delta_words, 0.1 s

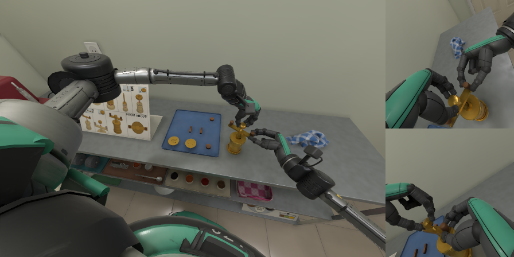R 229 410 310, -76 30 58, 61 -1 79, 11, tips 15 33 124, 24 59 125, 6 59 125, -10 43 55, -22 42 51. L 190 375 345, 0 100 0, -95 0 -30, 19, tips 15 -28 124, 24 -62 126, 6 -62 125, -10 -43 56, -22 -41 51. Base. Head 23 46. Camera 559, -2 76 65, 100 3 0

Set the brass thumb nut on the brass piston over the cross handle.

R right 0 close 11t501515495i499494498m500491496r500500500l500500500 L right 3 away 2 tipnear 1 tipleft 3 close 15t502484496i498509497m499507497r500500500l500500500 B500500500
